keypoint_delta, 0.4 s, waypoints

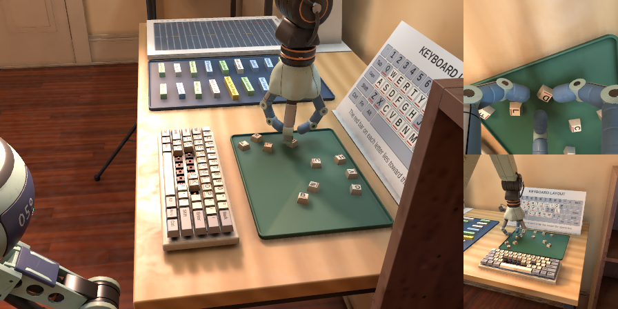R 117 456 763, 0 100 0, 75 0 -67, 30, tips 0 -23 132, 20 12 132, -20 11 133. Base. Camera 480, 1 55 84, 100 -1 0

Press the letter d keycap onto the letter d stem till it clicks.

R499508500508500493494500506t500505500i496497500m505498500 B500500500
